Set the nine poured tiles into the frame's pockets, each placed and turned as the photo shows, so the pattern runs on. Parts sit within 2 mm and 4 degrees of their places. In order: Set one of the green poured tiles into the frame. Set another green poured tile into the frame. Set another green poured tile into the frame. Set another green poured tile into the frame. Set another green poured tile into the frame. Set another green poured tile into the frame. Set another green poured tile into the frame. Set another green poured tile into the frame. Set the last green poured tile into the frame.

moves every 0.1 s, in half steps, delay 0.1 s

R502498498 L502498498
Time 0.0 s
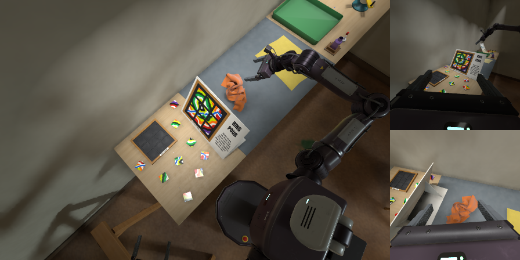C572 R560726406440573532545498589110e657682331 L450728212518507598598505482110e516724120

R502494498 L502494498
R502482498e498484502 L502482498e498482500
R502466498e498468502 L502466498e498466500
R502452498e498460502 L502452498e498458502
R504450498e498460504 L502450498e498458502
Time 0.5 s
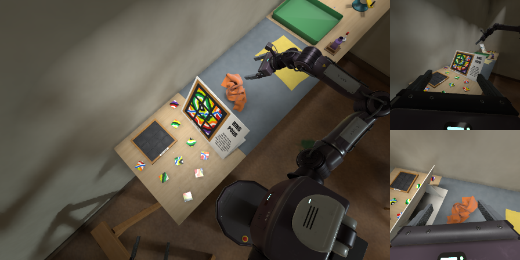C572 R560719406440573532545498589110e657676331 L450721212518507598598505482110e516719120

R502454498e498460504 L502454498e498456500
R502458498e498460502 L502458498e498458500
R502460498e498462502 L502460500e498460500
R502462498e498464502 L502462500e498462502
R502464498e498464502 L502464498e498462502
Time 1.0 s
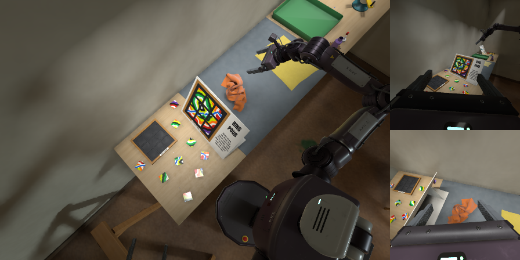C572 R560708406440573532545498589110e657665331 L450710212518507598598505482110e516708120

R502468498e500464502 L502468496e500460500
R502482498e500472502 L502482498e500468500
hold
L502500498
hold
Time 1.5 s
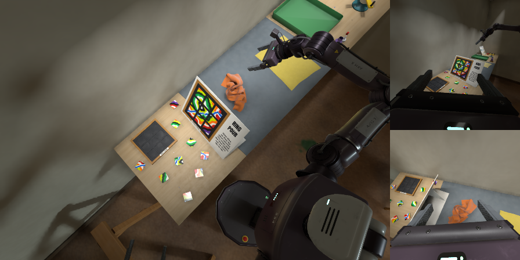C572 R560704406440573532545498589110e657659331 L450706212518507598598505482110e516702120

hold
hold
B501501496
B504504487
B508507475
B512510464
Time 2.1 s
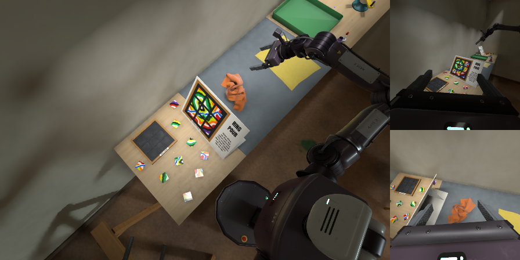C572 R566704406441573534549498587110e659659328 L448705217521507597597505478110e509702123

B516513453
B519515444
B521517436
B523519431
B524520427
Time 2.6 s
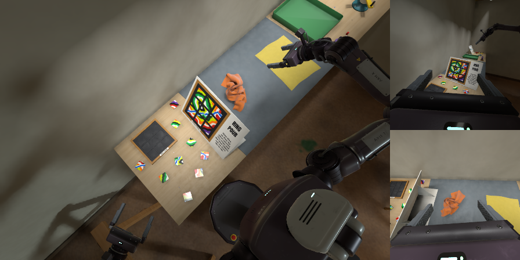C572 R592704406450573546567498575110e666659310 L436706248542507590590505457110e475702142

B525520424
B525520423
B525519424
B524518429
B522518434
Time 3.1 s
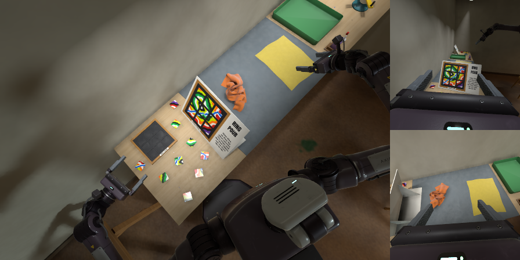C572 R626704398465573559585498553110e670659284 L431706290566507574574505433110e440702178

B520516440
B517514449
B513511459
B509508469
B506505480
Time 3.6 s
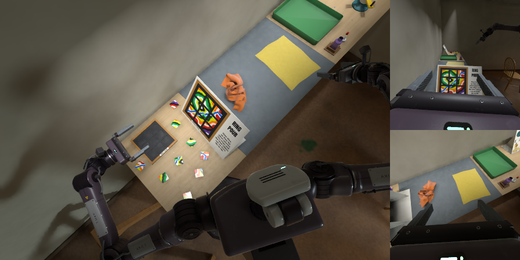C572 R646704387476573564593498536110e668659267 L435706317579507561561505421110e423702205

hold
hold
hold
hold
hold
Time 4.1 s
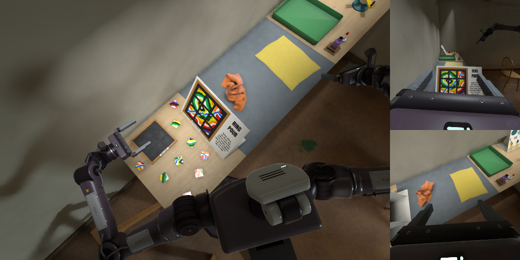C572 R648704386477573564594498535110e668659266 L436706318580507560560505420110e422702207

hold
L504510502498498500500
L510526507496498502460
L519548513492498501460
L531566522486496503460
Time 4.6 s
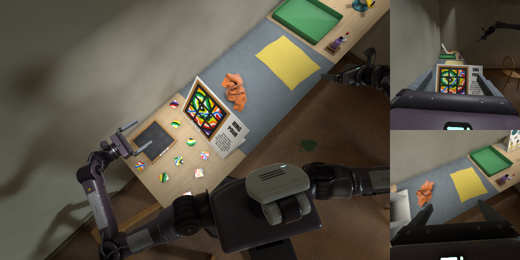C572 R648704386477573564594498535110e668659266 L438712321579510561561502421110e422702207

L542580525484498505500
L552586526483500507465
L561584522483502509500
L565580518483504509500
L565570512485506509500
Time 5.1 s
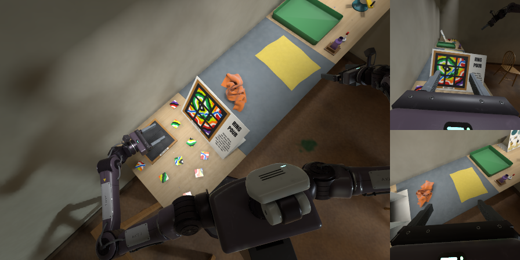C572 R648704386477573564594498535110e668659266 L453735328579524557560494420064e419699213

L562560508487508511500
L558556504489508511500e485484539
L558554500489510511500e498524536
L562552498489512513500e505548538
L573556495491516517500e507548545
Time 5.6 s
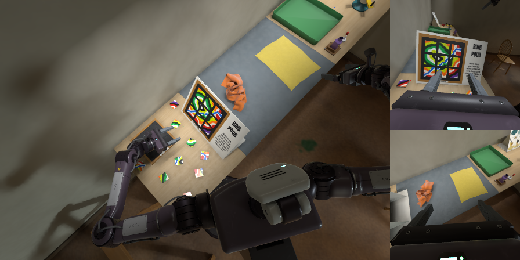C572 R648704386477573564594498535110e668659266 L470751330580538546553490416064e416701223

L581562489491520519500e510552553
L581564483490524523500
L578562479492526526500
L568558475494526526500
L558554472494524528500
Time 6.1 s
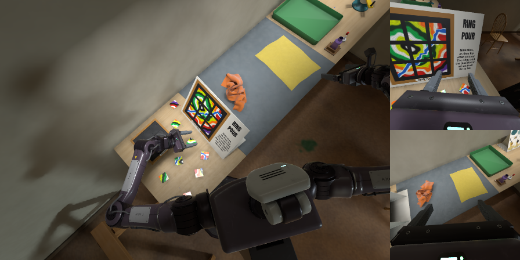C572 R648704386477573564594498535110e668659266 L491768326578558525535493407064e420714237

L548552469496524528500
L538550471498526526500
L530550470498526526500
L522548469500524528500
L512548471502524528500
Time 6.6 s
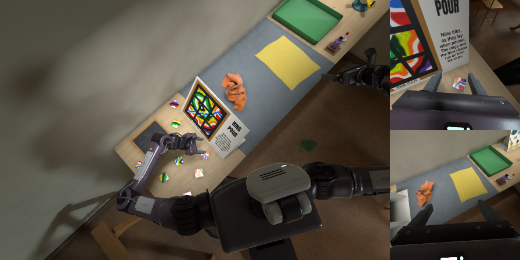C572 R648704386477573564594498535110e668659266 L502783319563577506513497401064e425720249

L506548472502526526500
L500552474502524526500
L496554478502520524500e510502533
L493546483501514516500e504492528
L493536489501508510500e503496518
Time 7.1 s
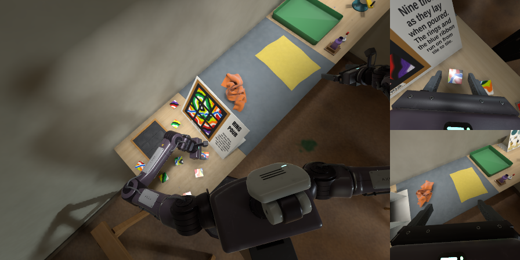C572 R648704386477573564594498535110e668659266 L502796313545589496493500400064e428722257

L496520496
L498506496
hold
hold
hold
hold
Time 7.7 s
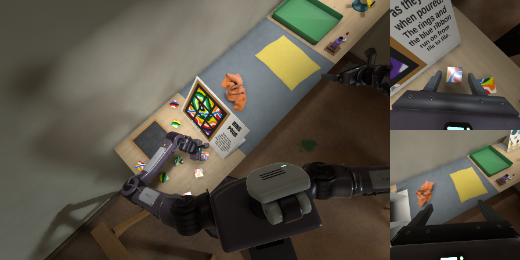C572 R648704386477573564594498535110e668659266 L502799313543590496492500400064e428722257

hold
L498498496
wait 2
L500506498
L502512498
L504520496
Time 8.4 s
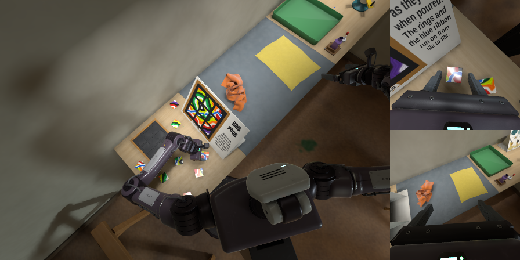C572 R648704386477573564594498535110e668659266 L502800312543590496492500400064e428722257

L506530496
L504536498500502500500
L500534498
L500526498
L498516498
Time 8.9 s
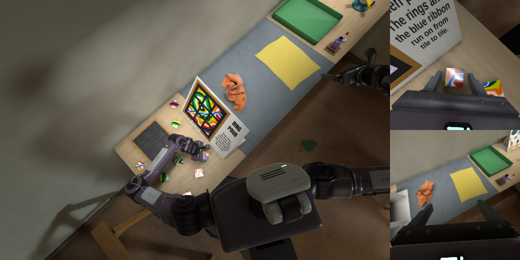C572 R648704386477573564594498535110e668659266 L503809312544590496491500400064e431725258

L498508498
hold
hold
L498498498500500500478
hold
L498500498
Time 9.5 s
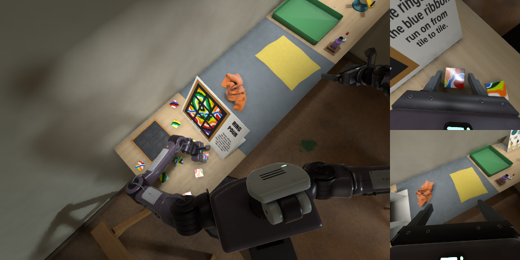C572 R648704386477573564594498535110e668659266 L503810312543590496491500400064e431726258

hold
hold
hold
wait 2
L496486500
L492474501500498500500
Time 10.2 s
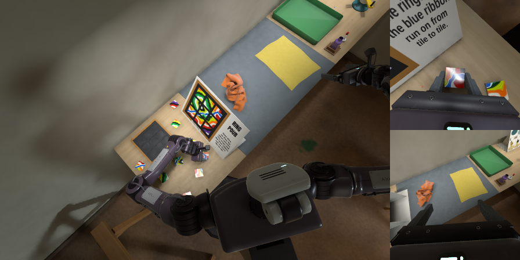C572 R648704386477573564594498535110e668659266 L503809312543590496491500400047e431725258

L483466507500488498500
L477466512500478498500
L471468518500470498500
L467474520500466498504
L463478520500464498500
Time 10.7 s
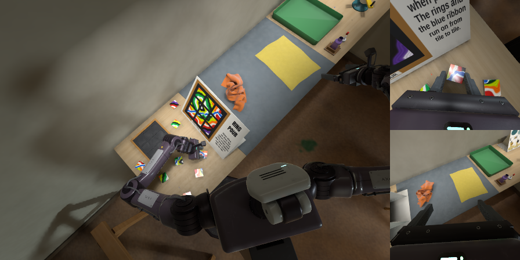C572 R648704386477573564594498535110e668659266 L496801317544589505513499401042e426721253

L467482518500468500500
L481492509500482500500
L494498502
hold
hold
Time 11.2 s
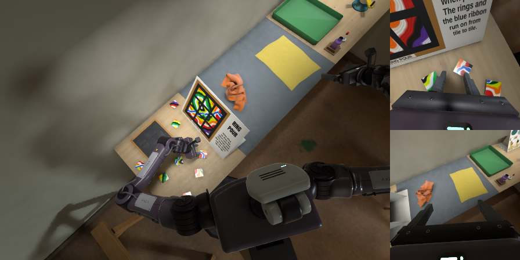C572 R648704386477573564594498535110e668659266 L492799319543589512527499404042e424719250

L502496494500504500500
L509492493500508500522
L517488489500516500500
L521486485500524500500
L527490484502532500500
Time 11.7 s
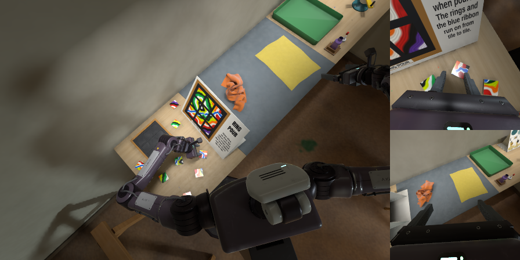C572 R648704386477573564594498535110e668659266 L495797317544589506516499401058e425719252

L529500482502534502500
L521512483500532502500
L511520489500530500500
L505522492500520500500
L500516496500510500500
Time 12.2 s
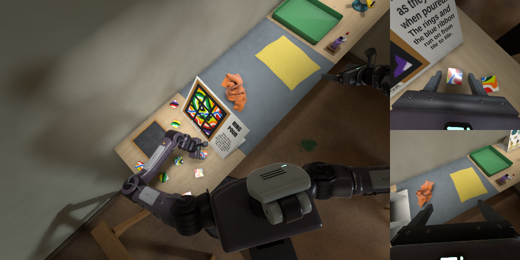C572 R648704387477573564594498535110e668659266 L501800315544590495488500401064e429722259

L498508496
hold
hold
L500500498
hold
L498508498
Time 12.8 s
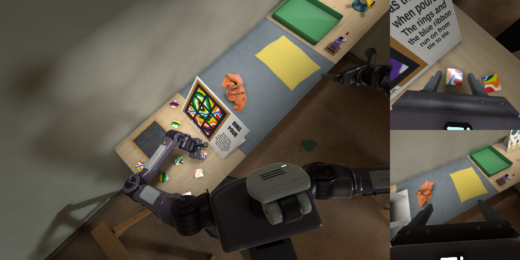C572 R648704386477573564594498535110e668659266 L501801314543590494487500401064e429722260

L498516498
L500528498502502500500
L500534498
L498530498
L498522498
